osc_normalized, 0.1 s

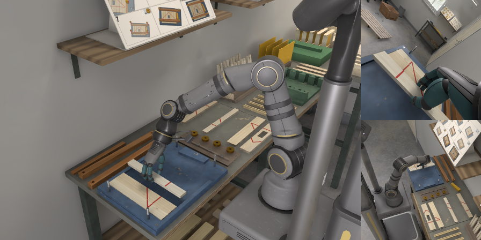R 391 240 58, 1 0 -100, 1 100 0, 22, tips 13 21 104, 18 55 105, 3 56 105. Base. Camera -238 831 807, 56 -64 -53, -76 -66 -1

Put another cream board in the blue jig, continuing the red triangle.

[0.002, -0.002, -0.003, -0.002, 0.006, 0.004, 0.82, 0.000, 0.000, 0.000, 0.000, 0.000, 0.000, 0.000, 0.000, 0.000, 0.000, 0.000, 0.000]
